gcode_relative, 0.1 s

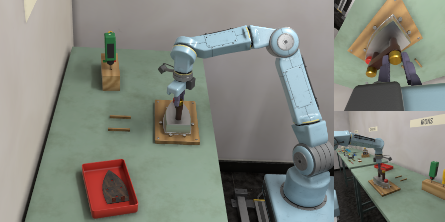R 519 -172 139, 0 -1 -100, 49 87 -1, 24. Base. Camera 665 1418 1165, -5 -83 -56, -100 2 6

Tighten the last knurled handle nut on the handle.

G91 G1 X-0.3 Y0.5 Z-0.6 A-0.1 B0.0 C-4.2 S0.0
